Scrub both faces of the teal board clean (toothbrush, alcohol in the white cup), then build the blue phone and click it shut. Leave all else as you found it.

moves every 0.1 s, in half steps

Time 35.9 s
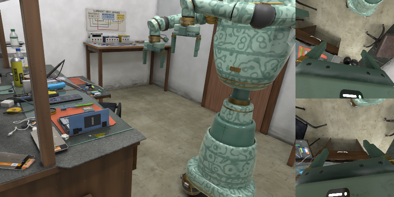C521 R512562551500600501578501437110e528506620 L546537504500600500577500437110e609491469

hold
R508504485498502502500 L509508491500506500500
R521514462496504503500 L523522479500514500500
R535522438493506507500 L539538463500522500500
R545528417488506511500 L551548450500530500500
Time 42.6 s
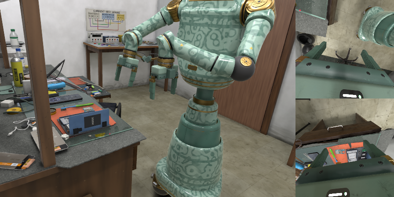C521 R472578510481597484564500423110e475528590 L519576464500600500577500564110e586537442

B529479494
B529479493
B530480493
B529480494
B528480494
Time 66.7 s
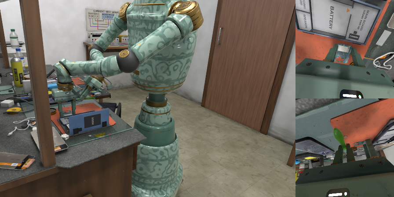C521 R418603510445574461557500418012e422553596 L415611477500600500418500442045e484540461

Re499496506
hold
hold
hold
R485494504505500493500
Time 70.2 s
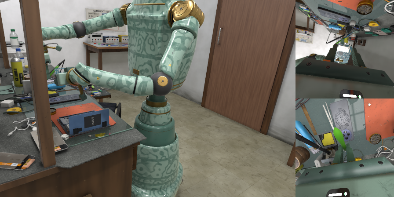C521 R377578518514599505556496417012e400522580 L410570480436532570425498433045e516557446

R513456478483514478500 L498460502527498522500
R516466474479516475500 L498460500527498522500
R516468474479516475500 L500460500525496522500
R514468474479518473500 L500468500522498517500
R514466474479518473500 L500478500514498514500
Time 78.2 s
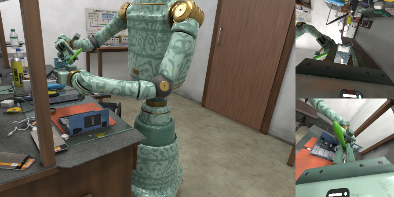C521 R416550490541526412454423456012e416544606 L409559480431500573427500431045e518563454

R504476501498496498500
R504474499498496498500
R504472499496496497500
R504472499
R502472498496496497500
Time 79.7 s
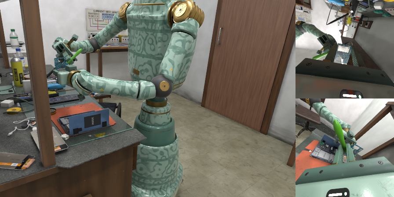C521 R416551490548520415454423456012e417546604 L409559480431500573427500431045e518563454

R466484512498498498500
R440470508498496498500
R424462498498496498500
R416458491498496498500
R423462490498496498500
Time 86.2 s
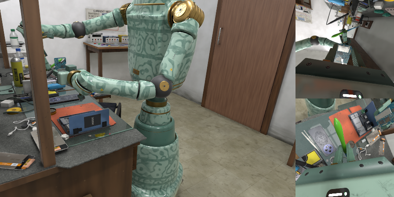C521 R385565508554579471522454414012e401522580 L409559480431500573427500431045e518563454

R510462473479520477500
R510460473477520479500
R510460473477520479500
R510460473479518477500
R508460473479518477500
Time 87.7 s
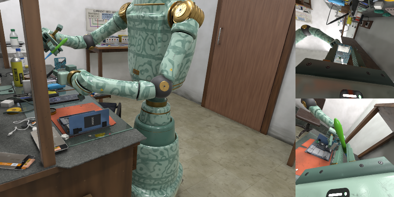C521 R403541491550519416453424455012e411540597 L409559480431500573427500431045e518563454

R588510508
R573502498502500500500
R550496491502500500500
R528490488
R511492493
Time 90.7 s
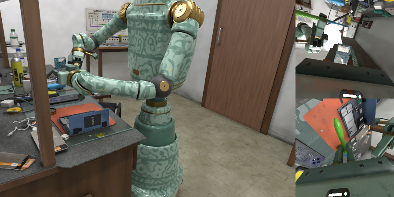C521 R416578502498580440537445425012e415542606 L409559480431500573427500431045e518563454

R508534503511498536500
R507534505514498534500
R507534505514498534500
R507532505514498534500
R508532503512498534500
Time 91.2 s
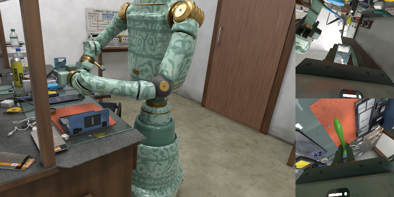C521 R418587503473582450553470421012e419549601 L409559480431500573427500431045e518563454

R508534503512498534500
R507532505514498534500
R507532505514498534500
R508532503510498530500
R508532503509498523500
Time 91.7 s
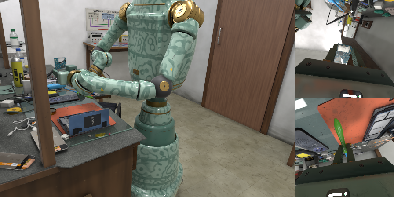C521 R420596503450576458560496420012e426557596 L409559480431500573427500431045e518563454

R504536503506498513500
R500538500
R498532498e498498498
R496524497e496496497
R496524497e498498498
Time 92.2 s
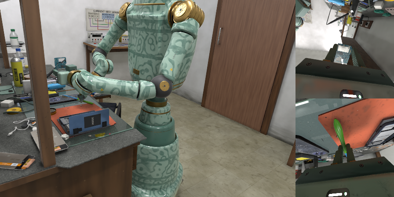C521 R419604503448575460561500421012e428558594 L410559480431500573427500431045e518563454

R496530497e502502498
R500532500e502504498
R502530502
R503522504
hold
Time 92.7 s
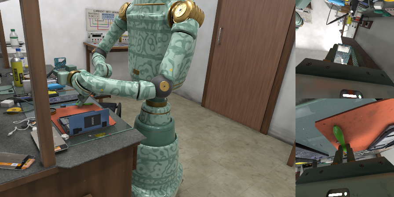C521 R418609502448575460561500421012e428558593 L409559480431500573427500431045e518563454

hold
hold
hold
R504506503500500502510
R504504503500500502506
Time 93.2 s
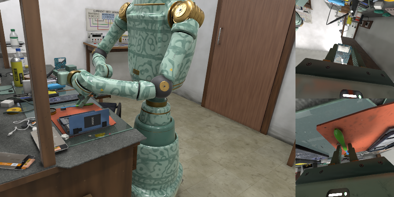C521 R419610503448575460561500421022e428559593 L409559480431500573427500431045e518563454

hold
R500498502498500502500
hold
hold
hold
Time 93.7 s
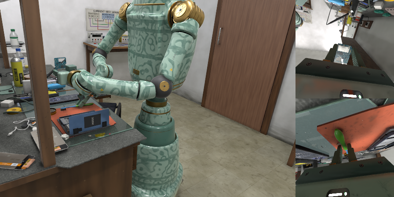C521 R419610503447574459561500421018e428559593 L409559480431500573427500431045e518563454

R500500500500500500483
hold
hold
hold
hold
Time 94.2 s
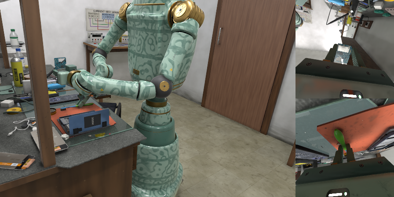C521 R419610503447574459561500421012e428559593 L409559480431500573427500431045e518563454

hold
R496476501
R489452505502500498500
R474448511508500489500
R457456516513502482500e461466503
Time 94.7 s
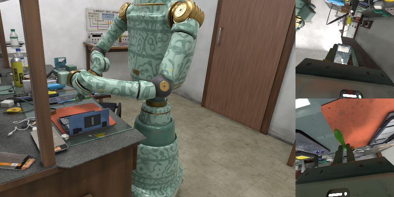C521 R415601505451579462561500420012e426556595 L410559480431500573427500431045e518563454

R445468519519502476500
R441476520522500473500
R441478522522500471500
R440478524522502471500
R441476522522500471500
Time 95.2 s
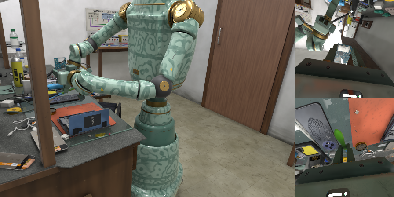C521 R398594511474594480560500420012e414545594 L409559480431500573427500431045e518563454

R441476522522500471500
R441476522524502471500
R442476523524502471500
R442474523522500471500
R445476521520500472500
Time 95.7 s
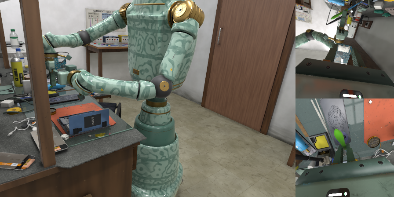C521 R382588517502600501559499419012e406534586 L409559480431500573427500431045e518563454

R457480516517502478500
R470484512512502485500
R485490508507500493500
R496496503
hold
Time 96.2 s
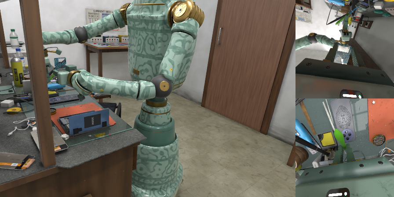C521 R376585519512599508558500419012e404529578 L409559480431500573427500431045e518563454

hold
hold
R496518497
R492534497
R494540497
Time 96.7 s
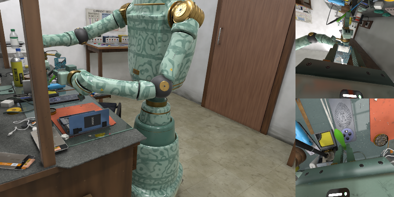C521 R375590519512599508558500419012e405530577 L409559480431500573427500431045e518563454

R498536500
R500522500
hold
R500504502500500500500
hold
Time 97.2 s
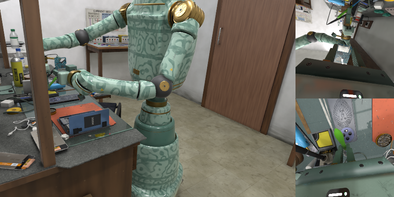C521 R375594518511599507559500419012e406532576 L410559480431500573427500431045e518563454

R502504502
hold
hold
R502500502
R502478502
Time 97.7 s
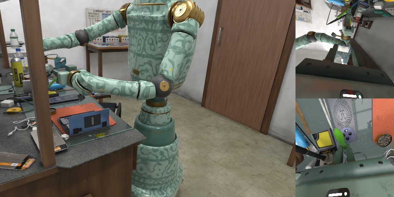C521 R375593519511599508559500419012e406533576 L409559480431500573427500431045e518563454

R502450500
R502424498498502498500
R504416497497504494500
R508434489490508487500
R513458480483514479500
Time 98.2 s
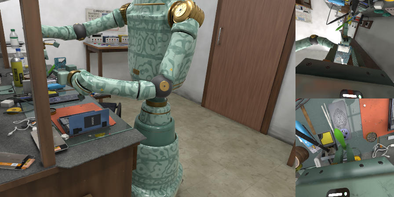C521 R376575516518598501554491416012e402525578 L409559480431500573427500431045e518563454

R517468476481516475500
R517468476479516473500
R515468476479518475500
R515468476479518475500
R515468476479516475500
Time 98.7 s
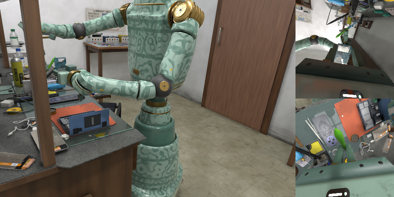C521 R380567509539589478535463414012e401524580 L409559480431500573427500431045e518563454

R515466476479516475500
R515466476479516475500
R513466476479518475500
R513466476479518475500
R513466478479516475500
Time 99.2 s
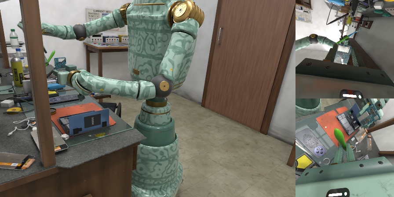C521 R384558502553572454510441420012e402525582 L409559480431500573427500431045e518563454

R513466478477516473500
R511464475477518473500
R511464475479518475500
R511462477479516475500
R511464477479516475500
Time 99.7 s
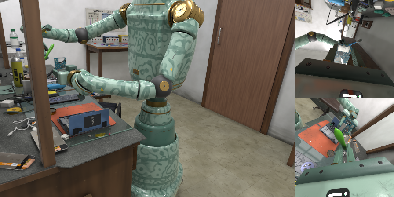C521 R387548496558546433481427434012e404530585 L409559480431500573427500431045e518563454

R511464477479516475500
R511464477479518475500
R513464480479518477500
R520472485484518484500e524538519
R529482492491520491500
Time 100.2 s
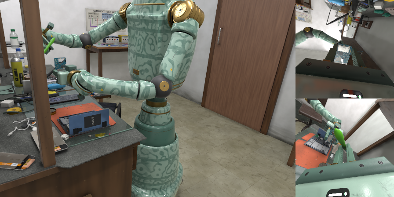C521 R391540490551523417457423452012e408538588 L409559480431500573427500431045e518563454

R544494502502524500500
R559506510509526509500
R569512513512528514500
R571510514514526514500
R568506507512520514500
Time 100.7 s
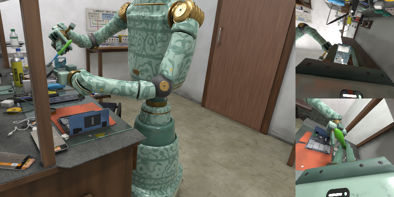C521 R408542492527536411453424456012e414542606 L409559480431500573427500431045e518563454

R563500500509514509500
R545494492505508505500
R526492487
R511494491
hold
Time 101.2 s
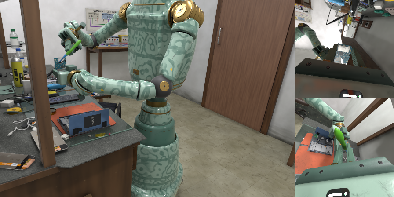C521 R416541490520540411454424455012e414541608 L409559480431500573427500431045e518563454

hold
R502506498498498500500
R502514498
R502520500498496498500
R504518501
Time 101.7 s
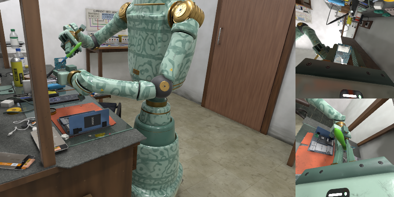C521 R416544491522539411454423455012e415542608 L410559480431500573427500431045e518563454

R502504498498498498500
R502486498498496498500
R502474498496496497500
R502476498496496497500
R502494498
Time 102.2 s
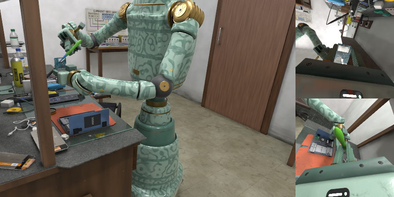C521 R416541490524537411454423455012e414541608 L409559480431500573427500431045e518563454

R502512498498496498500
R504522501
R504520501498498498500
R504504501498496498500
R502486498498496498500e501502494
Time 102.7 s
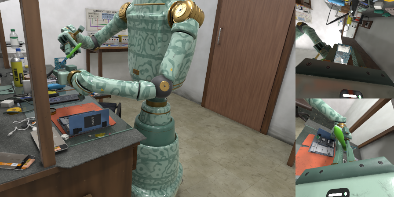C521 R416544491527536411454424455012e416543608 L410559480431500573427500431045e518563454

R502476498498496498500e497500492
R504476499496496497500e495498493
R502494498
R502512498496496499500
R502522500
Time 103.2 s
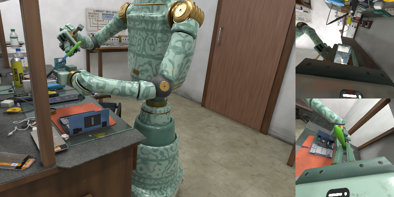C521 R416543490529534411454423456012e416543607 L410560480431500573427500431045e518563454

R504520501498496498500
R502504498
R504486499498496498500
R504476499
R504476499496496497500
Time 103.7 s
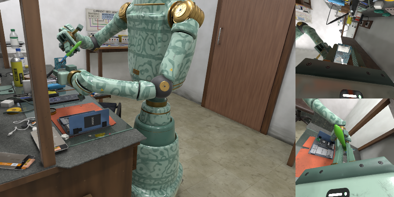C521 R416542490531533411454423455012e416543607 L410559480431500573427500431045e518563454

R502494498
R502512500498496498500
R504522501498496498500
R504520499498496498500
R504504499498496498500
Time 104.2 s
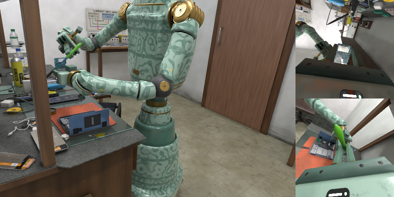C521 R416545490534531411454423456012e417545606 L410560480431500573427500431045e518563454

R504486499
R504476499498496498500
R504476499496496497500
R502494498496496497500
R502512498496496497500
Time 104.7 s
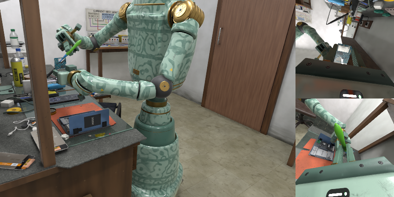C521 R416541490536530412454423456012e416544606 L410559480431500573427500431045e518563454

R504524501
R504526501498496498500
R502526500
R502526498498496498500
R502526498
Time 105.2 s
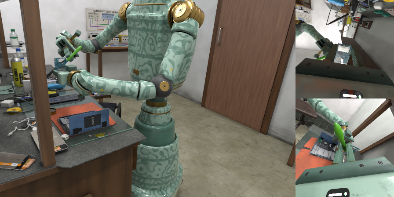C521 R416548490538527412454423456012e419547605 L410560480431501573427500431045e518563454

R504522499498498498500
R502504500498496498500
R502486500
R502476498498496498500
R504476499
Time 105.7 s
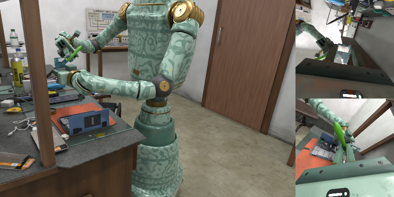C521 R417547490541526413454424455012e419547605 L410559480431500573427500431045e518563454

R504492499
R502510500496496497500
R502520500
R502522498498496498500
R504504499
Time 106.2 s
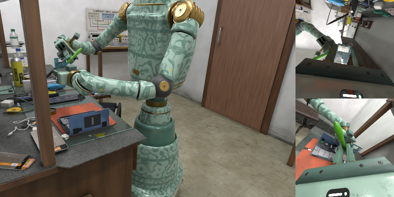C521 R417550490543524413454423456012e420549604 L409559480431501573427500431045e518563454

R504484499498496498500
R502474500
R502476498
R502494498498496498500
R504512501496496497500
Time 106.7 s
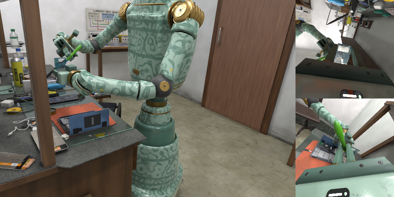C521 R417547490545523414454423455012e418548603 L410559480431500573427500431045e518563454

R504522499
R500520500498496498500
R485504508
R466488512
R441472506498496498500
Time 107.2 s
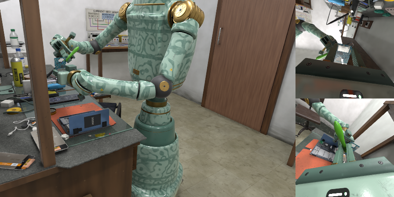C521 R412548492548521415454424455012e419548602 L409559480431500573427500431045e518563454

R422462496496494497500
R417460489496494497500
R421462487496496497500
R437470491498496498500
R456478494498498498500
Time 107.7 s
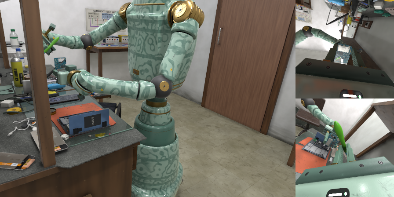C521 R391539489553517417454423455012e409540590 L409559480431500573427500431045e518563454

R476488497
R494496499500500500500
hold
hold
hold
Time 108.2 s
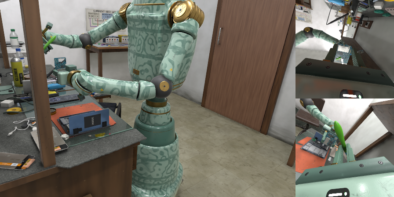C521 R389538489553516417453424455012e408538588 L409559480431500573427500431045e518563454

R506510503503498508500
R513524506508496517500
R519534509513496524500
R523540511514494528500
R524544513516492532500
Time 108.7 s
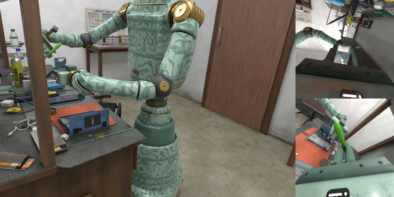C521 R394546491551535422471421446012e408538591 L409559480431500573427500431045e518563454

R524546513516492532500e504502513
R524544513516492532500e505504511
R522544513516492532500e500500512
R522546513516492532500
R522544513516492530500
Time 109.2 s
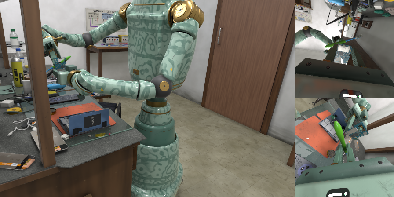C521 R400559495542561433500426433012e409538595 L409559480431500573427500431045e518563454

R522542513516494530500
R522542513516492532500 L502500500
R520544513516492532500 L503508496495500495500
R520542513516492532500 L505518493485500488500
R520542513516492532500 L508526489478502483500
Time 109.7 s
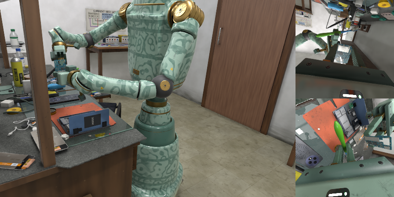C521 R406571498525581446526441424012e409538597 L410562479432510572427499431045e519562452

R520540513516492530500 L510530485475504478500
R520540513516494530500 L510534483473502476500
R520540515516494532500 L510536483471502476500
R520540515514492532500 L511534481471502476500
R518540513514492532500 L511534481471502476500
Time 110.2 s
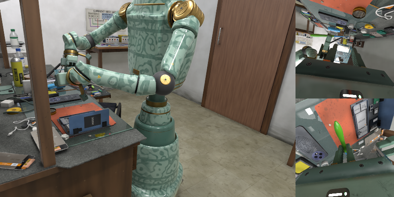C521 R411583502502592460546464419012e411541596 L413572474439543567425498434045e518555442

R518540513516492530500 L513534482471504476500
R518540515516492530500 L513534482473504476500
R518538513516492532500 L513532482473502476500
R518538513516494532500 L513532482471502476500
R521544507514494528500 L513532480471502476500
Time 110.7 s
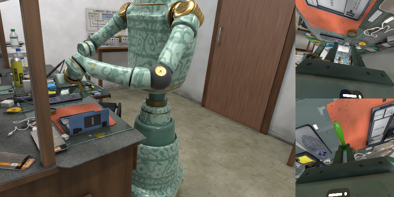C521 R416594505476593473558492419012e414546591 L416581469454571553423497436045e514548436

R520554501511496522500 L513532478473502476500
R517564492506498513500 L513530480473504476500
R516568488 L513530480471504476500
R509552491 L513530480471502476500
R504532499498498500514 L513528480471502476500
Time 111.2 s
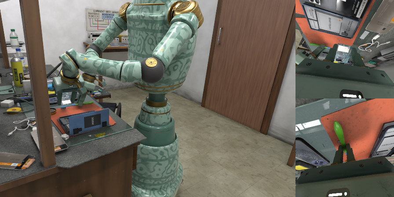C521 R419610503469592477560500420015e421553586 L419590463473591532421498439045e507542435

L513528478471502476500
R500502500500500500500 L515528480473504476500
R500500500 L515528478473504476500
R500496500 L513526478473502478500
R500480502 L510528483476502481500
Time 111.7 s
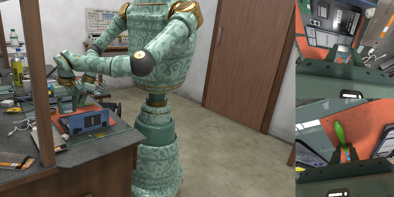C521 R419610503469592477560500420026e421553586 L422598457494600507419499442045e497538438

R498462502500500498518 L510530487482502485500
R492454503508500489500 L507534493489500490500
R483452506515502482520 L503532496
R477454509517502478500 L500520498498500500500
R475456509519502476519
